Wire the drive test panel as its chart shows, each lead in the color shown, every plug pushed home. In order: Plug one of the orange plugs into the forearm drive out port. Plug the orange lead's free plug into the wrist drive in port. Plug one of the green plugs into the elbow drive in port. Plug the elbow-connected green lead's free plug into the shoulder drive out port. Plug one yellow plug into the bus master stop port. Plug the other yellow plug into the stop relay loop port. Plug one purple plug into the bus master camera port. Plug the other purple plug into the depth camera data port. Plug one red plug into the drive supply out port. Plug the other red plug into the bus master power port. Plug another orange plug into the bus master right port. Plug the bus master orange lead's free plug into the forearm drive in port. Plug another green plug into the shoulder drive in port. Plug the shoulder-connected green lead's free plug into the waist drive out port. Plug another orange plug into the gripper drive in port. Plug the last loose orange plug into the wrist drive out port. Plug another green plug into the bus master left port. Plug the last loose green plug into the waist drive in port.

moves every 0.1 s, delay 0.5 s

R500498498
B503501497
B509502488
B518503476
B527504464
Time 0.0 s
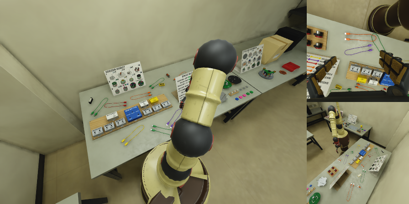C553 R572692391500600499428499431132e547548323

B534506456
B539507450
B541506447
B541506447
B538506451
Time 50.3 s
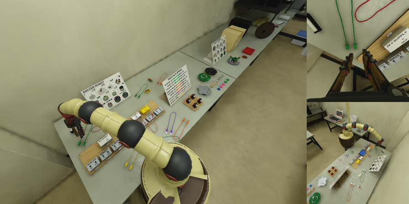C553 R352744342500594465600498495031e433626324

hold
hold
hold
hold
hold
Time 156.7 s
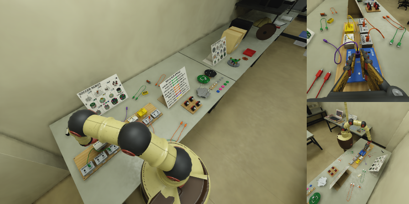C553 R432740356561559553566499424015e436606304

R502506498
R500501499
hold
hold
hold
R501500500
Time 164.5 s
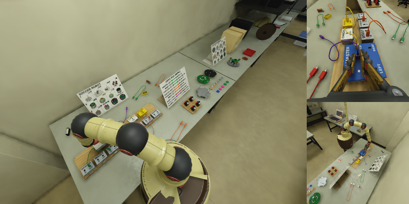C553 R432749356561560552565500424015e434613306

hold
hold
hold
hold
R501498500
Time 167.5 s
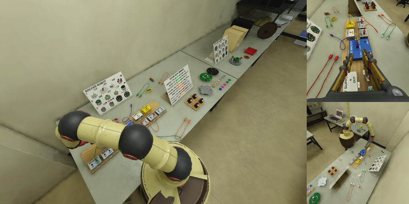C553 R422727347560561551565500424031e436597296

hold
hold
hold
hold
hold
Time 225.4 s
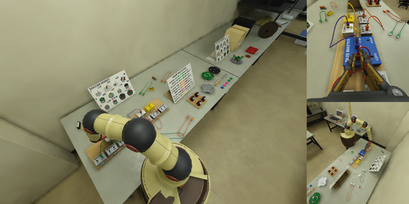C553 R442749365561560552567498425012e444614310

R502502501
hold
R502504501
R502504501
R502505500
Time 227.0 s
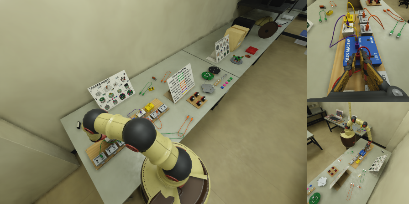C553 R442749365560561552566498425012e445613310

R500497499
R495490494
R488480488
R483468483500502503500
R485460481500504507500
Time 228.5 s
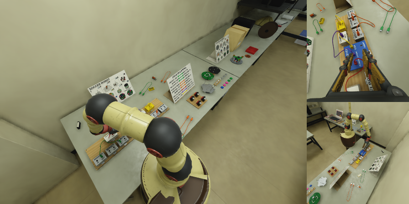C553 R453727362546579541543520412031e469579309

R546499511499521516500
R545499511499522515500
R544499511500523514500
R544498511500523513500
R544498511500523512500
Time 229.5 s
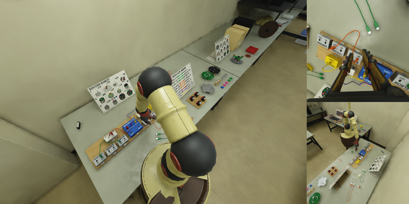C553 R502727374510598517453520414031e510564321

R545498510504526506500
R545497511505525505500
R545497511507525504500
R546496512508525504500
R547496511509525504500
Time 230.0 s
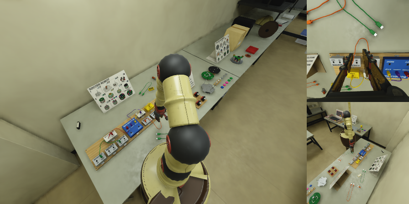C553 R522727379502598517419512442031e526560333

R548497512509525503500
R549498513510525502500
R549499513511524502500
R550502513513523502500
R550508512513522502500
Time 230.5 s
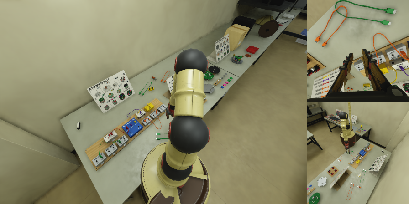C553 R545727385502596528401506485031e540561336

R548518512514521502500
R542529510514519502500
R530538507513517502500
R519542504511514502500
R508540502508509501500
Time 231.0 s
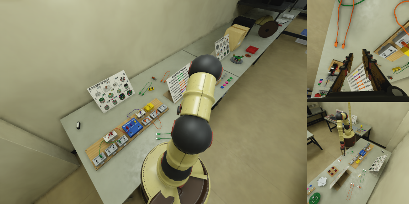C553 R570729393512590543404498529031e553568335

R503533500505505500500
R500523499503502500500
R498515499
R498507500
hold
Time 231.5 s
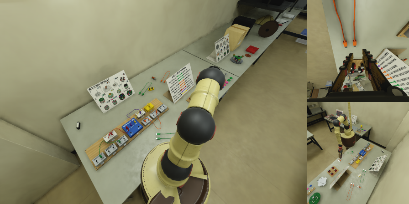C553 R588747397523580556418485555031e564591343

R498499499500500500500
hold
hold
hold
hold
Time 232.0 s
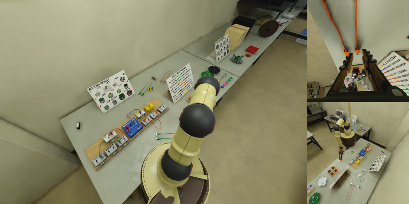C553 R588757397524578558420483557031e566599346

hold
R499498498
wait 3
R500500499
R500502499
R500504499
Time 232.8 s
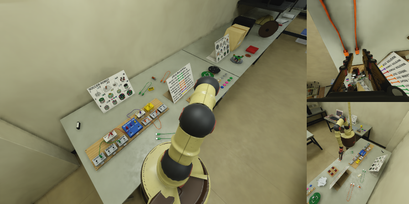C553 R588757397524578558420483557031e565599346

R500504499500499501500
R500504499
R500504499
R500504498499500500500
R500504499
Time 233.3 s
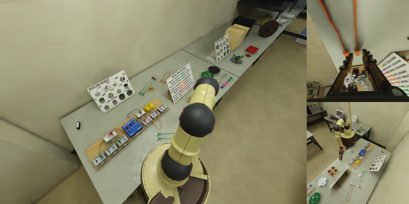C553 R588758397524578558420483557031e566600347

R501503501
R502502502500499501500
R503501503
R503501503500500500500
R502501503
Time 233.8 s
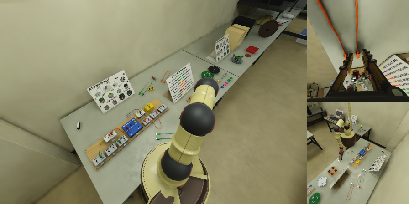C553 R588761397523579557419483557031e566603348

R502501504
R500498499
hold
hold
hold
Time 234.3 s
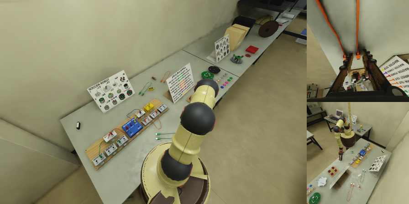C553 R589763399522579557419483556031e567604348

hold
hold
R499498499500500500469
R500498499
hold
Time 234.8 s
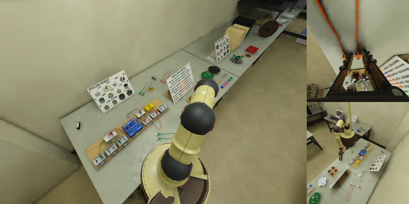C553 R589763399523579557419483556031e567604348

hold
hold
hold
hold
hold
hold
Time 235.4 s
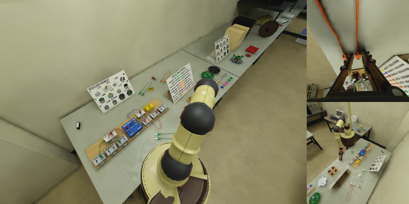C553 R589763399523579557419483556021e567604348

hold
hold
R500496499
R500492499
R500485499
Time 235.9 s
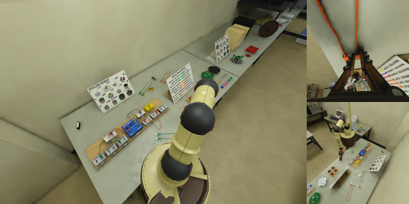C553 R589763399523579557419483556015e567604348

R500479498
R500477499
R500481499
R500488499
R500494499
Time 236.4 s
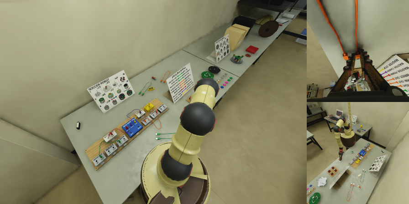C553 R589760399523579557419483556014e567602347

hold
hold
R500495499
R500482499500499500500
R500467501498496499500
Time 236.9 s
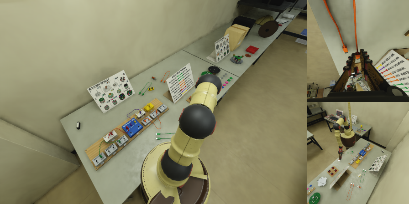C553 R589753399523579557419483556014e566595345

R501457504494489497500
R501454508489483495500
R502457511486480493500
R503461514485479492500
R502465513485479491500
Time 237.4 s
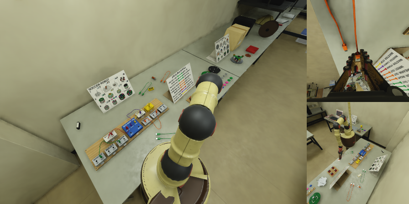C553 R589746399522580556418484555014e564589342

R503466510484479490500
R502467506483480489500
R502467505483481489500
R501468503482482489500
R501469501481483488500
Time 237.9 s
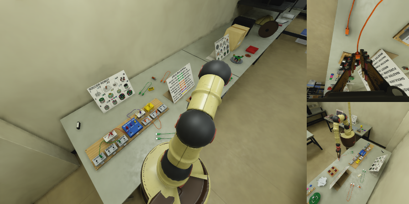C553 R590726406515589543403504525014e560569336

R501470500480484488500
R501469500479485488500
R501469500478486488500
R501470499478487488500
R501470498477488489500
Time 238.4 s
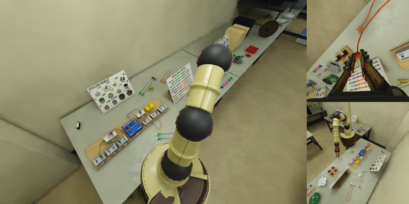C553 R590710408522595520404525486014e554557339

R500470498476488490500
R501468498476489490500
R501468498476489490500
R500467497475490491500
R500464497475490492500
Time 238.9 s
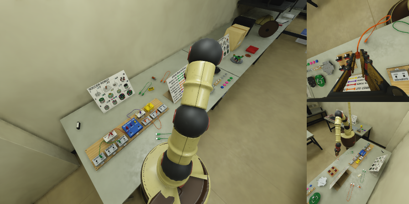C553 R592693408542590488420530449014e546556343

R500460498475490493500
R501455498476491493500
R501447497483493495500
R500439497491497497500
R500435497497499499500
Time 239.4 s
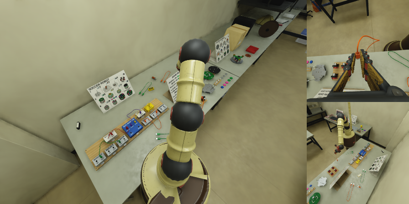C553 R592678407557574465434516427014e540560350

R500439497
R500449499
R500459500
R500471500
R500479499
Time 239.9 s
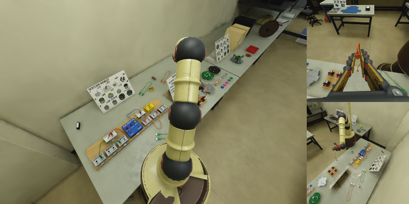C553 R592647406566560455443501418014e537555347

R500488498
hold
hold
hold
hold
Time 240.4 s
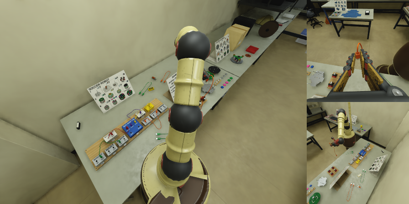C553 R592632407566560454442500418014e536550342

hold
R500498497
hold
R500498497
hold
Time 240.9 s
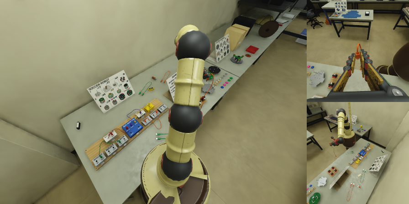C553 R592631407566560454442500418014e536550341

hold
hold
hold
hold
hold
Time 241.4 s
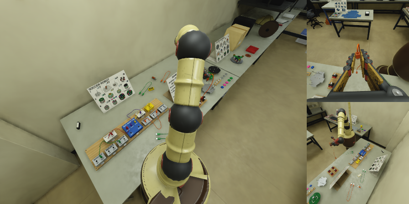C553 R592630407566560454442500418014e536549341

hold
hold
hold
hold
hold
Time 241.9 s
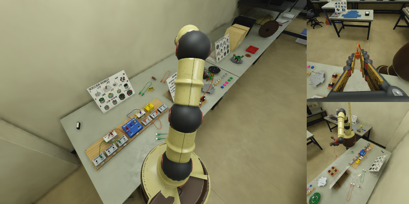C553 R592631407566560454442500418014e536549341

hold
hold
R497498496500503500500
R493498494500506500500
R489499491500508500500
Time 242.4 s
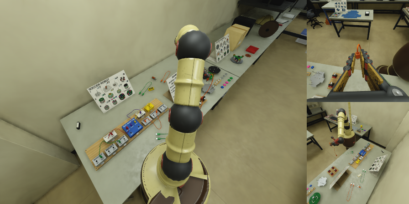C553 R592631407566560454442500418014e536549341

R486499489499509500500
R481499485499510500500
R477498481500510500500
R473498477500511500500
R469498474500512500500
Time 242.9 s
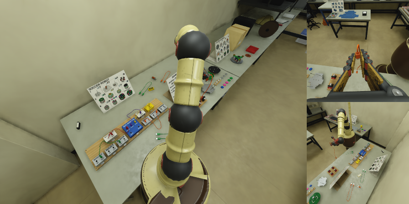C553 R590631405562560450437500422014e536550342

R464498471500513500500
R460498468500514501500
R456498464500515501500
R452498461499515501500
R451499460499515501500
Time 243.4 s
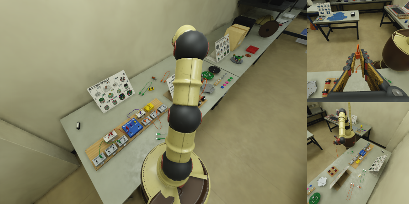C553 R575631394551559438422501437014e533549341

R451498460500516501500
R451498459500517501500
R451498458499516501500
R451499458499516501500
R451498459500516501500
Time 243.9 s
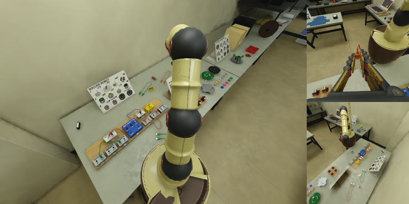C553 R552631376535559427409501458014e529543333

R451498458500516501500
R451498457500516501500
R452499457500516501500
R452498457500516501500
R451498457500515501500
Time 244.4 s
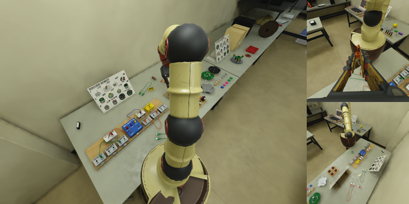C553 R529631357516559421402501481014e525537321

R451498457500515501500
R454499459500514501500
R458498462499514502500
R463498466499513502500e501493475
R468500470500512501500e502494477
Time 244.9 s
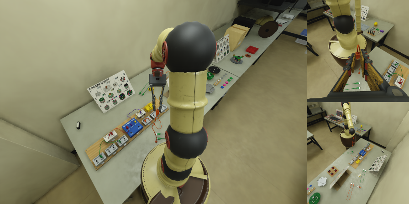C553 R504630336495559420400501507014e523531305

R472508474500511501500e501496483
R476519477500511501500e500500492
R480530481500510501500e497502502
R484537484500508501500e494504511
R489540488e490507520
